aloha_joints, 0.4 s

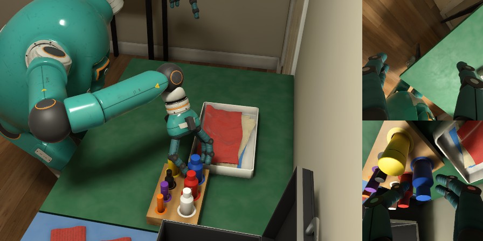R joints 102 93 -60 117 73 -91 1, 547 -379 83, 34 -30 -89, 66 75 0, 48, tips 0 -33 145, 12 32 146, -12 32 147. L joints 144 106 -77 127 -62 102 11, 381 306 203, 8 0 -100, 71 -71 6, 126, tips 0 75 145, 12 -74 146, -12 -74 146. Torso joints 296. Base. Camera 677 -1164 847, -16 77 -62, 98 21 0
[2.513, 1.847, -1.341, 2.216, -1.077, 1.788, 0.187, 1.00, 0.000, 0.075, 0.145, 0.012, -0.074, 0.146, -0.012, -0.074, 0.146, 1.781, 1.626, -1.046, 2.040, 1.272, -1.592, 0.020, 0.38, 0.000, -0.033, 0.145, 0.012, 0.032, 0.146, -0.012, 0.032, 0.147, 0.296, 0.000, 0.000, 0.000]

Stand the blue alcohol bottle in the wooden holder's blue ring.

[2.514, 1.847, -1.340, 2.215, -1.076, 1.789, 0.187, 1.00, 0.000, 0.075, 0.146, 0.012, -0.074, 0.146, -0.012, -0.074, 0.146, 1.894, 1.635, -1.057, 2.011, 1.337, -1.660, -0.021, 0.39, 0.000, -0.033, 0.145, 0.012, 0.033, 0.146, -0.012, 0.033, 0.147, 0.295, 0.000, 0.000, 0.000]
